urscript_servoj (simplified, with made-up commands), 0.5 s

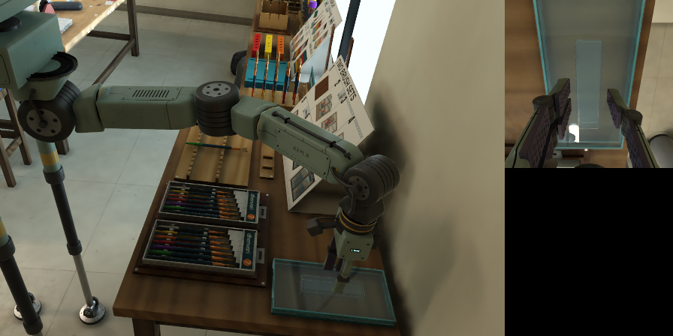R joints -6 98 91 51 -97 -94 -45, 863 -226 868, 0 0 -100, 0 -100 0, 44. Torso joints 618. Base. Camera 661 -756 1517, 1 79 -61, 99 6 10
servoj([-0.1071, 1.7038, 1.5854, 0.8871, -1.6861, -1.6444, -0.7859])
rq_move(162)
set_torso([0.618])
set_base([0.000, 0.000, 0.0000])

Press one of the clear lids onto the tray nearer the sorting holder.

servoj([-0.1230, 1.6753, 1.5891, 0.9224, -1.6667, -1.6184, -0.8037])
set_base([0.000, 0.000, 0.0001])
